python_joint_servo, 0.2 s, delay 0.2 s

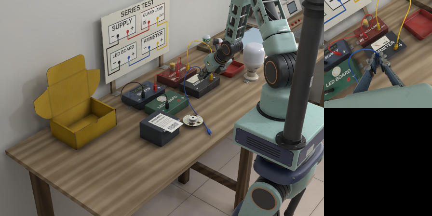R joints 31 44 -1 123 -20 -27 9, 526 -268 101, 60 -21 -77, -34 -94 -1, 11. Torso joints 437. Base. Camera -503 1221 1090, 55 -64 -54, -76 -65 0
arm.servo_j([0.546, 0.760, -0.023, 2.145, -0.351, -0.469, 0.159])
arm.gripper.move(0.011)
torso.move(0.437)
base.move(0.000, 0.000, 0.000)

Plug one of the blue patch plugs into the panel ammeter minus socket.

arm.servo_j([0.545, 0.809, -0.033, 2.132, -0.343, -0.507, 0.148])
arm.gripper.move(0.000)
